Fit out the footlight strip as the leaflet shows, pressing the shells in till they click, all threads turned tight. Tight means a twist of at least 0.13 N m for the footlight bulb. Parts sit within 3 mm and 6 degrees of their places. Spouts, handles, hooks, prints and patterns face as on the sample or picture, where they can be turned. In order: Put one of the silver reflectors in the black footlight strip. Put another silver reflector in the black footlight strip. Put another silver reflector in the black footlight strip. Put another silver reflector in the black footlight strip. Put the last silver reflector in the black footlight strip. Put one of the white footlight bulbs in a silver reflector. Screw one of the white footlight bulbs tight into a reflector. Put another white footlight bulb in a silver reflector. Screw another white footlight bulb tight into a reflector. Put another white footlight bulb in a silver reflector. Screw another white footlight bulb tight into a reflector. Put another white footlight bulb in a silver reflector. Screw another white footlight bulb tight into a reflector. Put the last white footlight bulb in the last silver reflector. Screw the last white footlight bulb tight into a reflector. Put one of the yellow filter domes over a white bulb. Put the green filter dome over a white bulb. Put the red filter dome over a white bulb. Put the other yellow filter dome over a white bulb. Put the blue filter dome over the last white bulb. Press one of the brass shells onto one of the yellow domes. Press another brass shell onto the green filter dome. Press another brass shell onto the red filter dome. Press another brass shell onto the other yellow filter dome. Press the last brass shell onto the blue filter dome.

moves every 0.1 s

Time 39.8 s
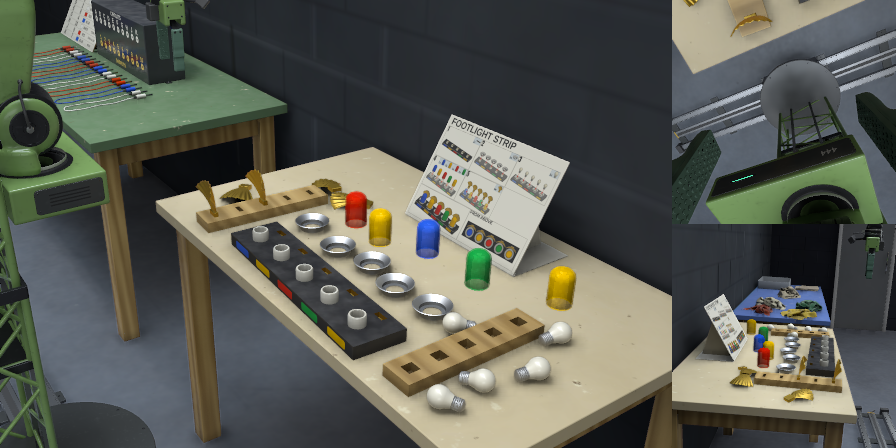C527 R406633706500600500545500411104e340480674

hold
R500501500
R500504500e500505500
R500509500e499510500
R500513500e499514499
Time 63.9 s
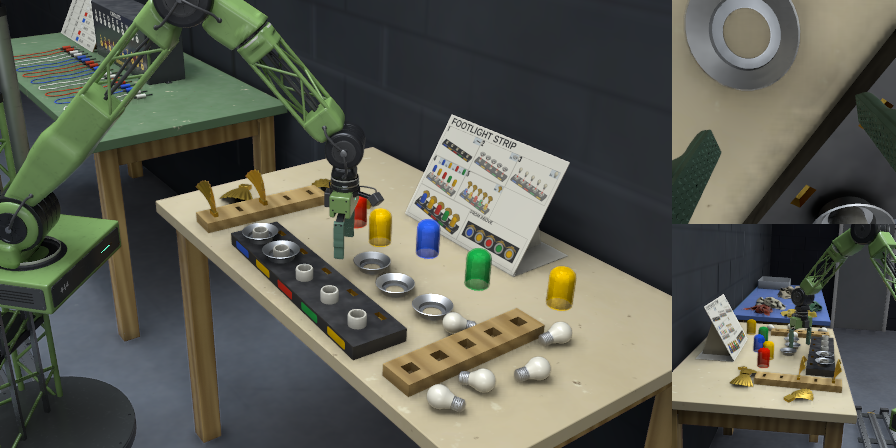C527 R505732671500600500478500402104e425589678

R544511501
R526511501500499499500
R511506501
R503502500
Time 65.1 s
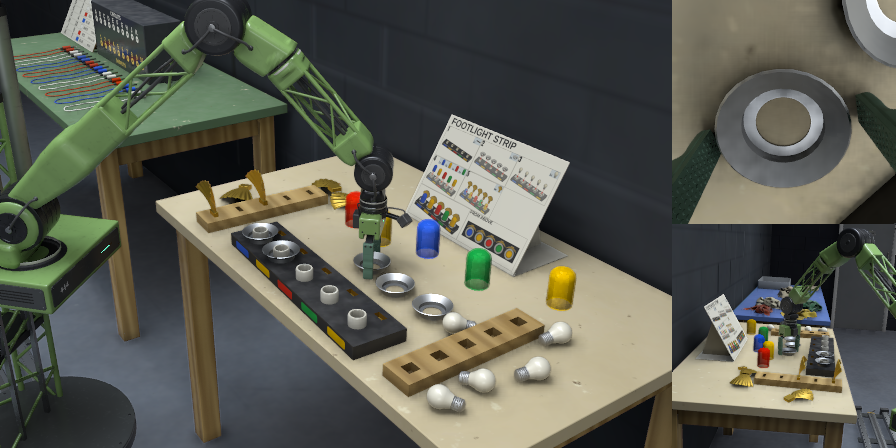C527 R521746671500600501480501402104e438602678

hold
hold
R500500500500500500480
R500500500
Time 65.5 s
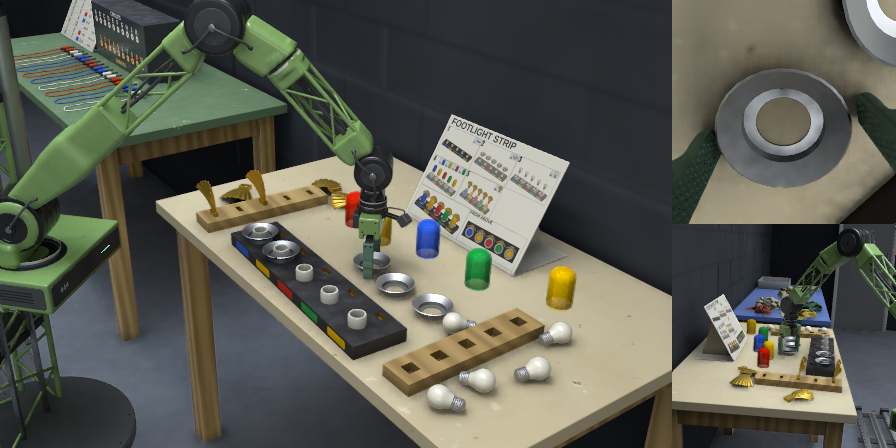C527 R521746671500600501480501402100e438602678

hold
hold
hold
hold
R499488500
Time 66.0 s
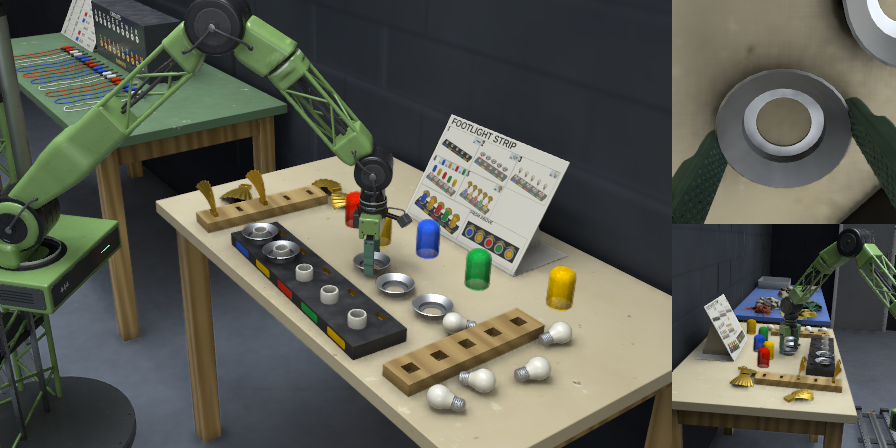C527 R521745671500600501480501402085e438602678

R497476498
R486469491
R474472483500501501500
R462476475500502500500
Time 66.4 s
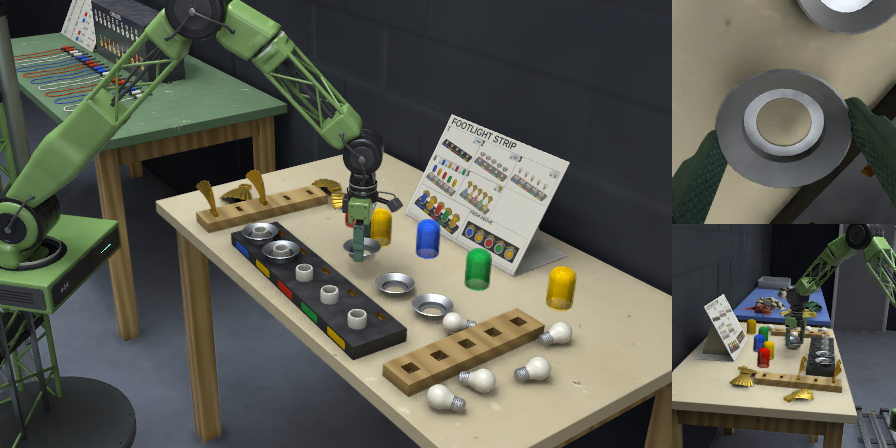C527 R513733666500600500479500402085e430594676

R455484471500502500500
R452488469
R453489470500501501500
R456491472500502501500
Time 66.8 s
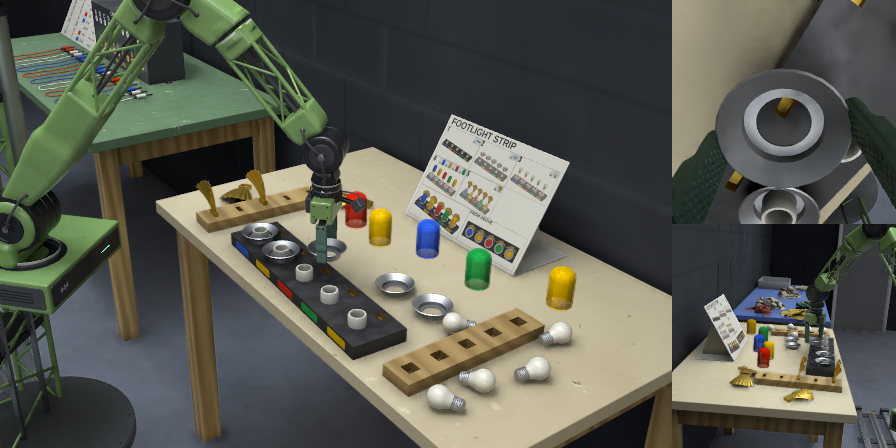C527 R492727653500600501477501403085e415582669

R461494475
R473500482500501500500
R485505491
R495505496
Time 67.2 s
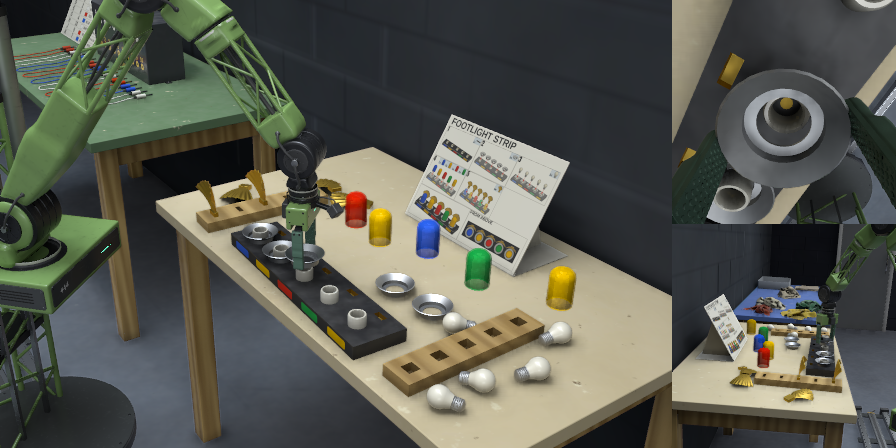C527 R482728647501600501476501403085e407578665

R498501499499500501500
hold
hold
R501505500
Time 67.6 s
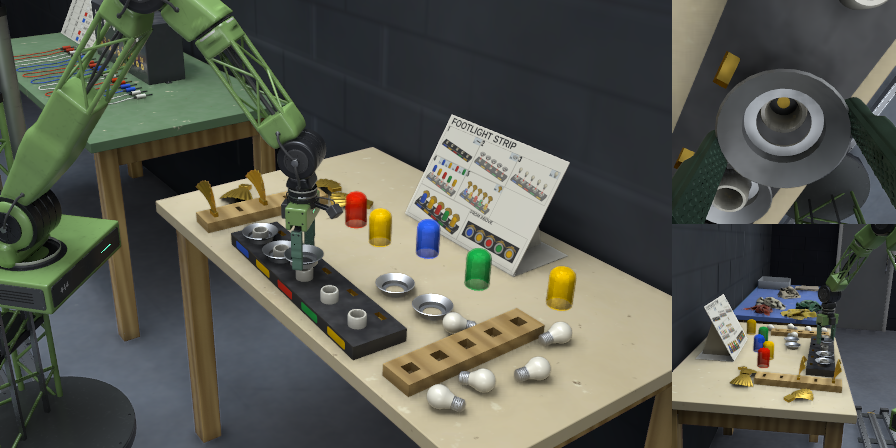C527 R482728647500600500476500403085e408578665

R501511501
R500513501
R500511500
R500511500
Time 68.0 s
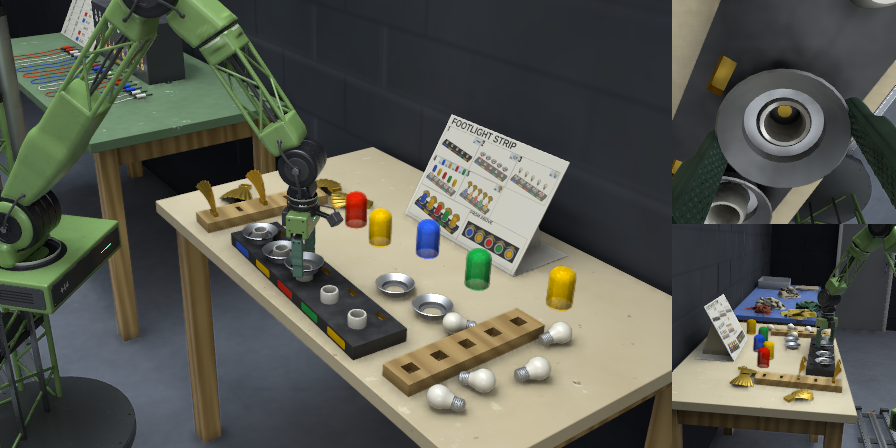C527 R482733647500600500476500403085e411580664

R500511500
R500510500
R500509500
R500505500
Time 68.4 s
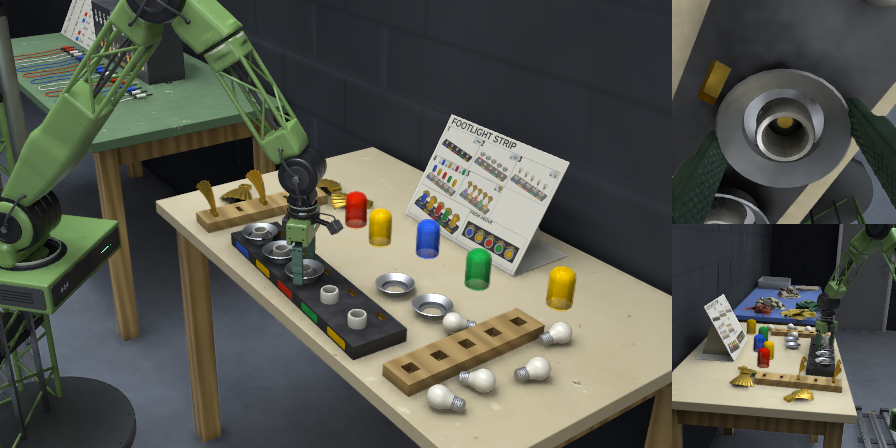C527 R482738647500600500476500403085e414582663

hold
R500500500
hold
R500500500500500500519
hold
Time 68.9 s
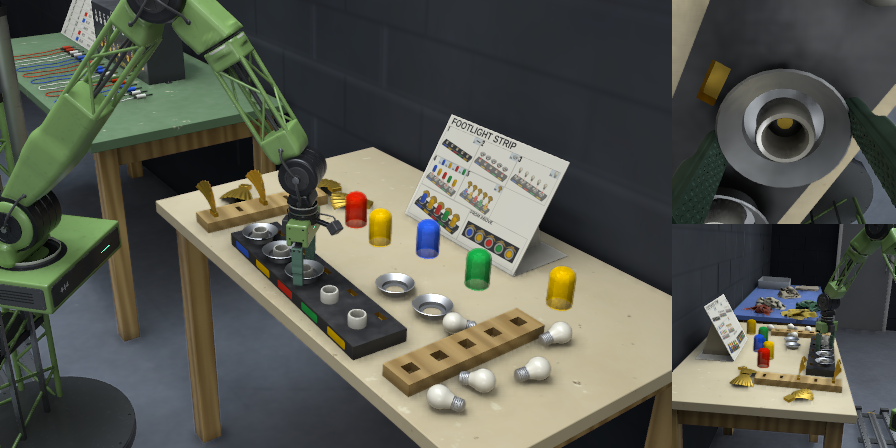C527 R482738647500600500476500403089e414582663

hold
hold
hold
hold
R500489500
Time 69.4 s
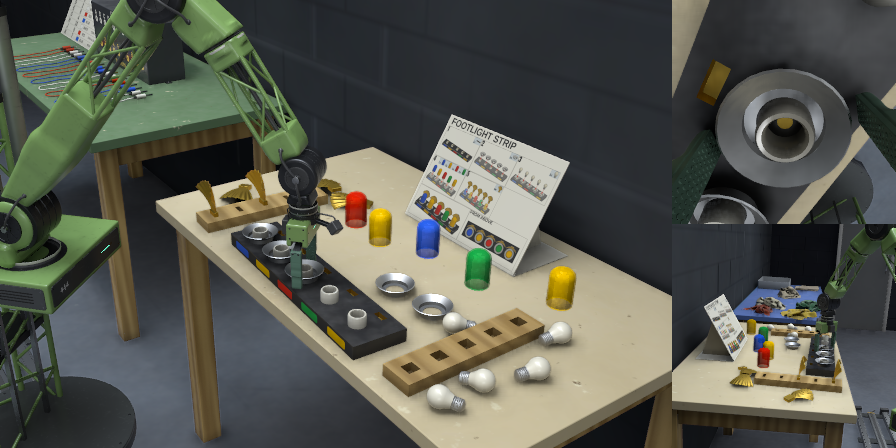C527 R482738647500600500476500403104e414582663

R502478500
R511479500
R526488499
R543498499500499500500
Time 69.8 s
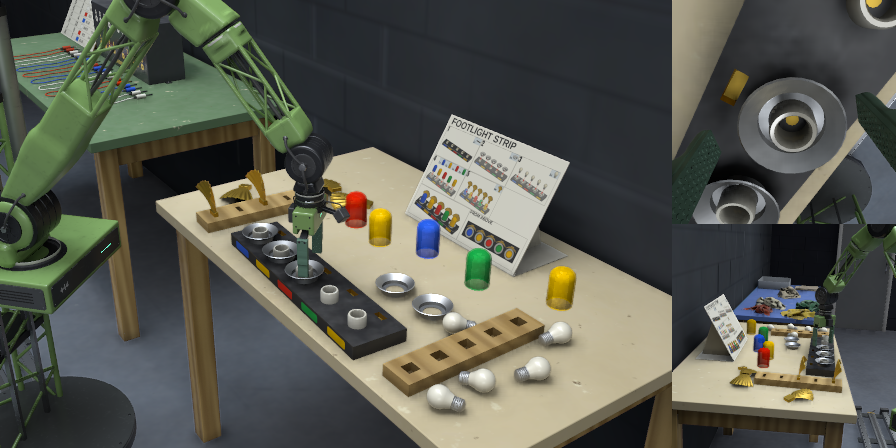C527 R488730647500600500476500403104e412581664

R557503498
R564507498500498500500
R564508498
R563508499500498499500
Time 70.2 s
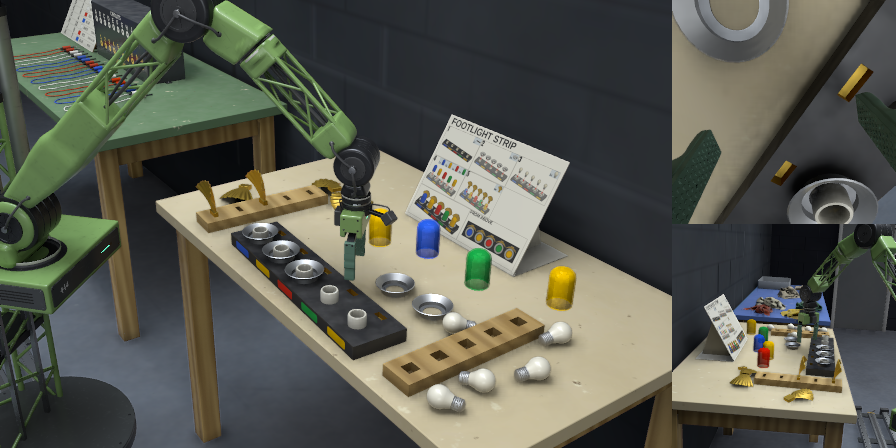C527 R510731645499600500478500402104e428594664

R558510499
R541511499500499499500
R524511499
R511507500
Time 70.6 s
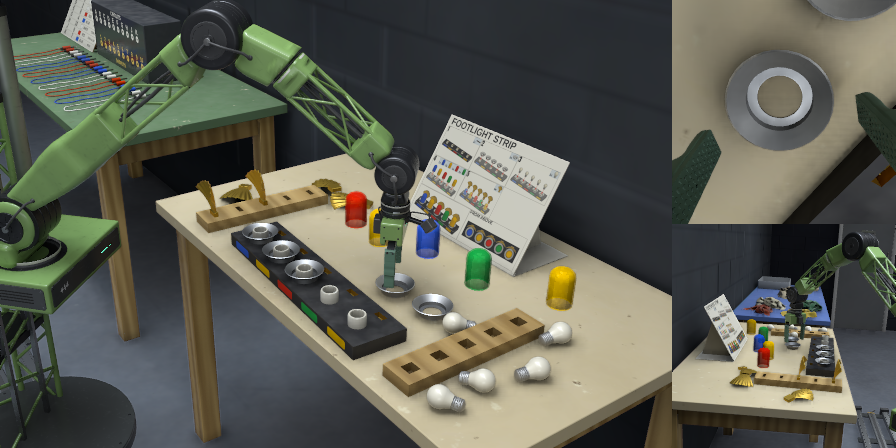C527 R532736645499600500480500402104e440606663

hold
hold
hold
R500511500
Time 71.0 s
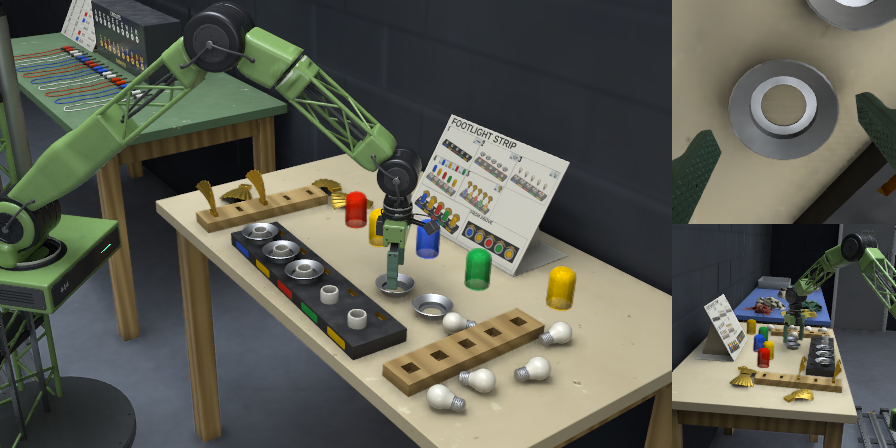C527 R533737645500600500480500402104e441607663

R500520500500499500500
R500521500
R500514500
R500507500
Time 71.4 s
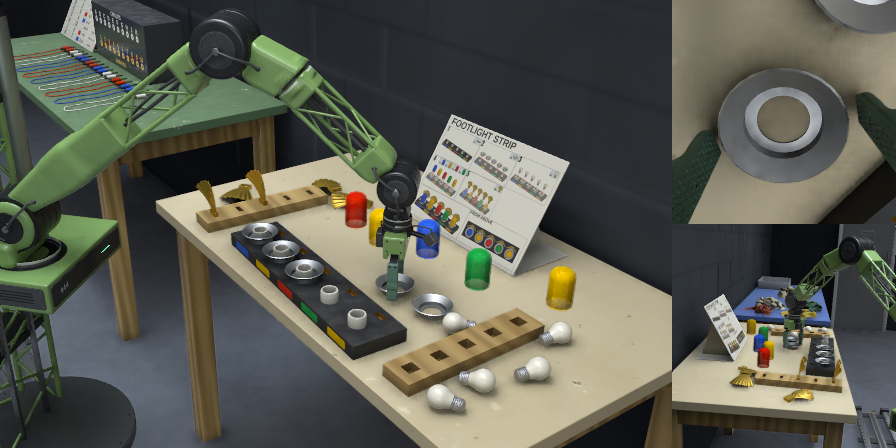C527 R533744645500600500481500402104e444611662

hold
hold
R500500500500500500481
hold
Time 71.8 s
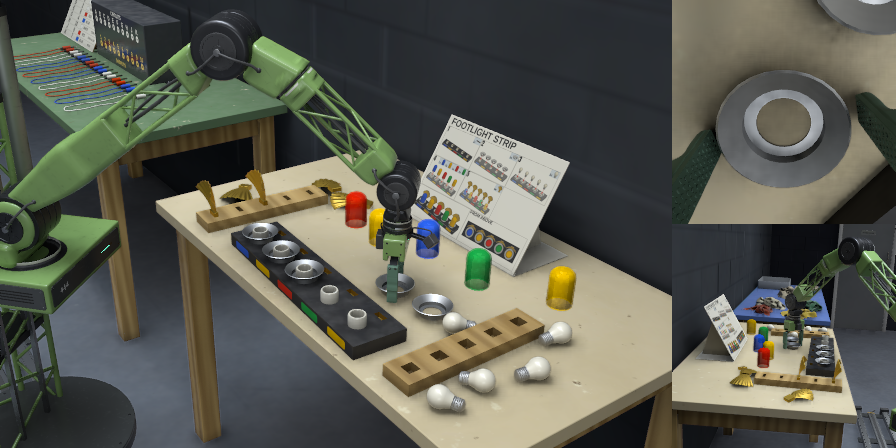C527 R533745645500600500481500402104e444611662

hold
hold
R500500500500500500497
hold
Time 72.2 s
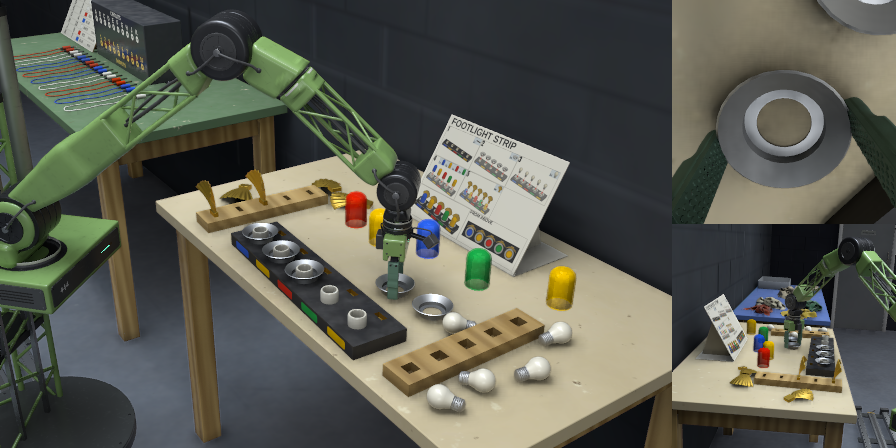C527 R533745645500600500481500402085e444611662

hold
R498486499500500500496
R493472496500500500509
R479465487500501500490
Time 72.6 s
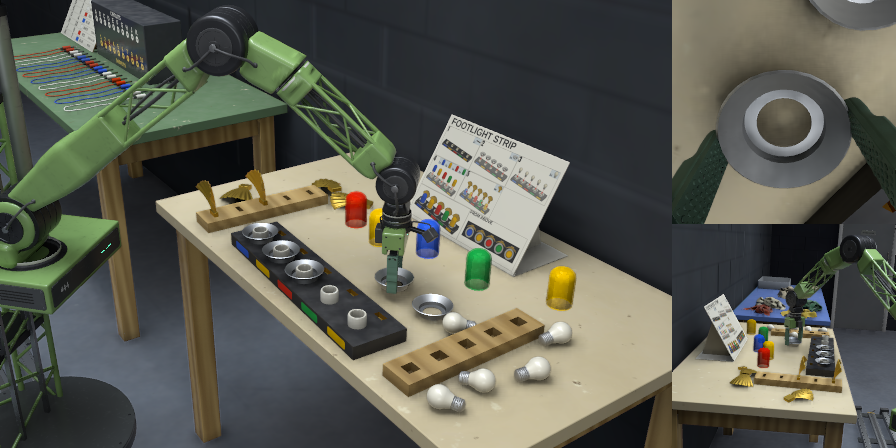C527 R532739644500600500481500402085e441607662

R464470477500502500500
R452476470500502500509
R447483468500502500490
R447489468500502501490
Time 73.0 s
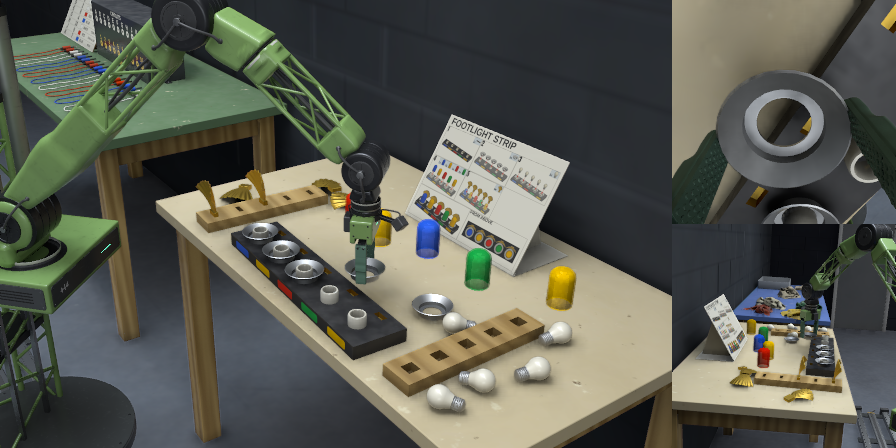C527 R513729633501600500478500402085e425593657

R451491470500502501509
R465498478
R480504487500501501500
R492505495
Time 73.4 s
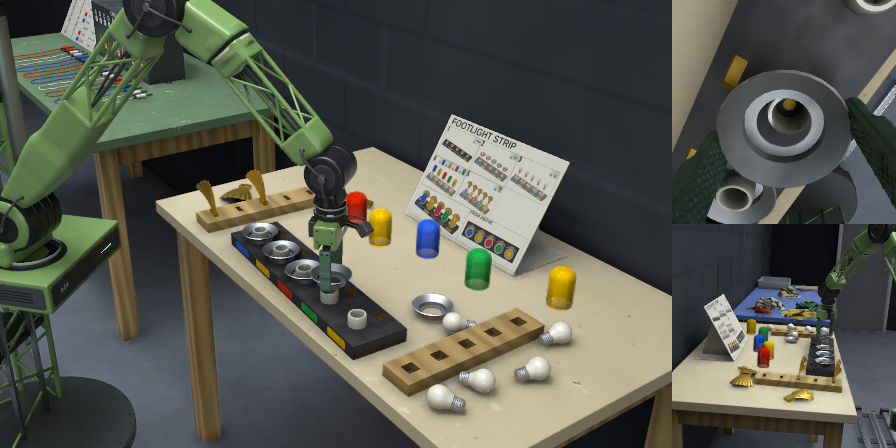C527 R497727623501600500476501403085e416587651

hold
hold
hold
R500505500
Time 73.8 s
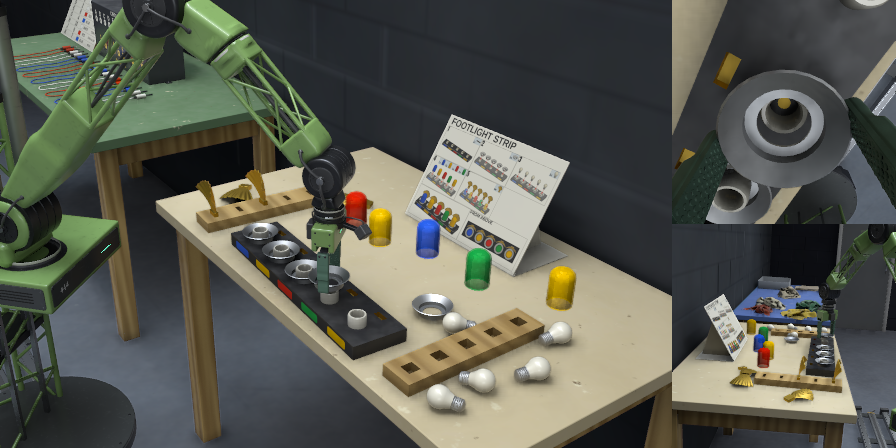C527 R496728623500600500475500403085e416587651

R501510500
R501512500
R500511500
R500511500
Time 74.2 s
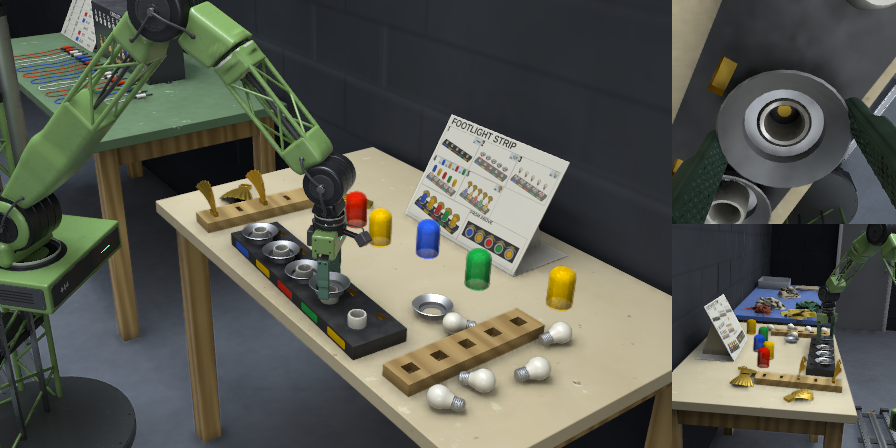C527 R496733623500600500475500403085e418589650

R500511500
R500510500
R500509500
hold
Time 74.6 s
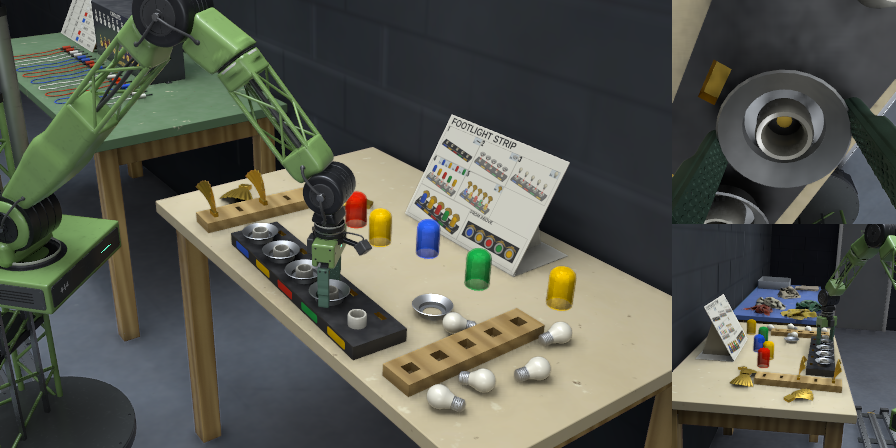C527 R496737623500600500475500403085e421591650

R500501500
hold
hold
R500500500500500500519
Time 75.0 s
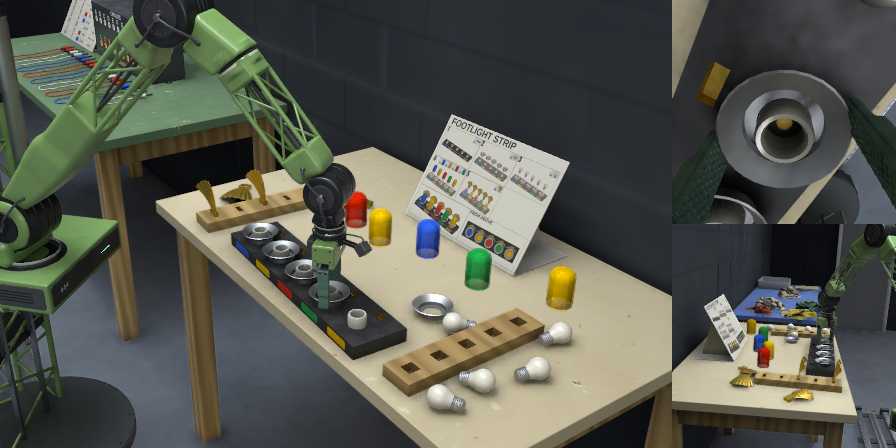C527 R496738623500600500475500403085e421591650

hold
hold
hold
hold
hold
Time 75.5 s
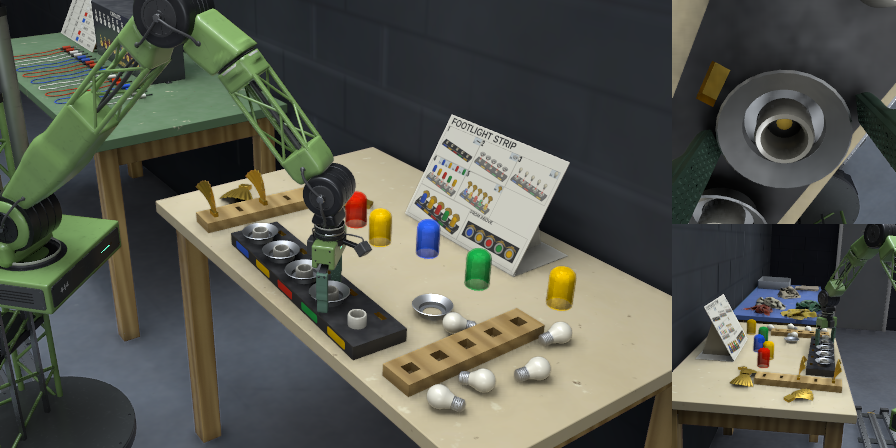C527 R496738623500600500475500403104e421591650

R500489500
R501480500
R507480500
R518488500
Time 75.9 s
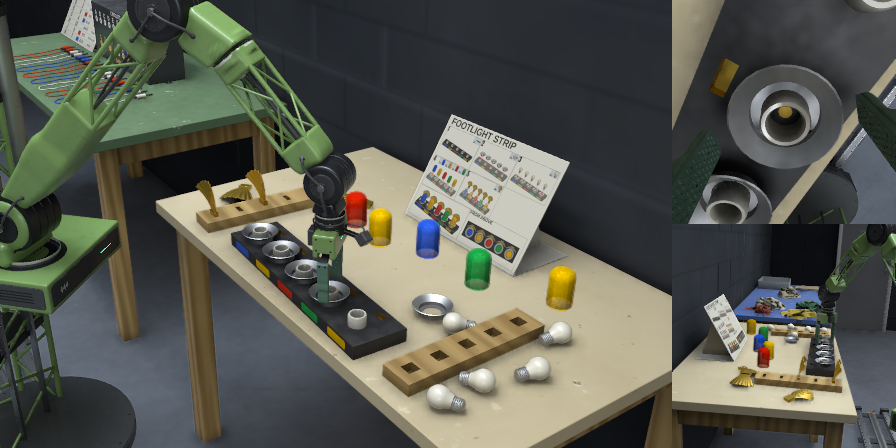C527 R497732623500600500475500403104e418589651

R534495500500499500500
R547500500
R555505500500498500500
R558506500
